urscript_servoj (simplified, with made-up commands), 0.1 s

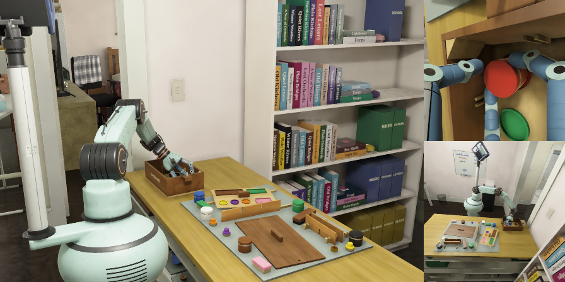R joints 29 67 59 -49 64 -53, 452 -474 856, -40 -60 -69, 44 54 -72, 41, tips 0 -23 143, 29 11 145, -29 11 146. Torso joints 304. Base. Camera -1316 241 1586, 87 -41 -28, -43 -90 -1
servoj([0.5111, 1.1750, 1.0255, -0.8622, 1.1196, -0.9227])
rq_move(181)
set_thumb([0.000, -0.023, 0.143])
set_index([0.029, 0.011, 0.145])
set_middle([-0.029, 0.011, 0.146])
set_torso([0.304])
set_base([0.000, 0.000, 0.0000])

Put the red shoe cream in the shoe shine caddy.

servoj([0.5110, 1.1742, 1.0266, -0.8623, 1.1194, -0.9223])
rq_move(208)
set_thumb([0.000, -0.025, 0.143])
set_index([0.017, 0.008, 0.141])
set_middle([-0.017, 0.008, 0.142])
